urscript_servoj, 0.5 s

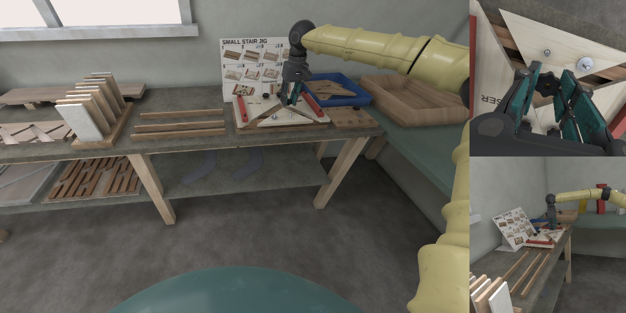R joints 112 41 72 84 106 89 -145, 848 -260 108, 0 -1 -100, -8 100 -1, 30. Torso joints 404. Base. Head -2 45. Camera 132 -4 493, 71 -3 -71, -4 -100 0
servoj([1.9625, 0.7202, 1.2552, 1.4652, 1.8567, 1.5590, -2.5277])
rq_move(188)
set_torso([0.404])
set_base([0.000, 0.000, 0.0000])
set_head([-0.0406, 0.7839])

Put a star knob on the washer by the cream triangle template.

servoj([1.9349, 0.6720, 1.2833, 1.5161, 1.8508, 1.5360, -2.5387])
rq_move(210)
set_base([0.000, 0.000, -0.0002])
